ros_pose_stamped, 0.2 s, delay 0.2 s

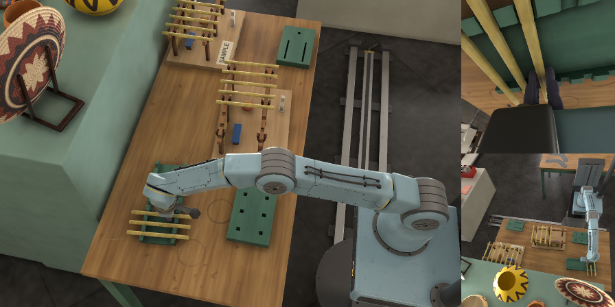R 751 78 29, 0 0 -100, 10 -99 0, 11. Base. Camera 453 585 1294, 11 -52 -85, -98 -19 0
pose: {position: {x: 0.7511, y: 0.0777, z: 0.0294}, orientation: {x: 0.999, y: 0.051, z: 0.000, w: 0.001}}
gripper: {position: 0.0107}
base: {forward: 0.0000, left: 0.0000, turn_left: 0.000}

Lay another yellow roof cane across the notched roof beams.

pose: {position: {x: 0.7467, y: 0.0705, z: 0.0632}, orientation: {x: 0.999, y: 0.051, z: 0.000, w: 0.001}}
gripper: {position: 0.0000}
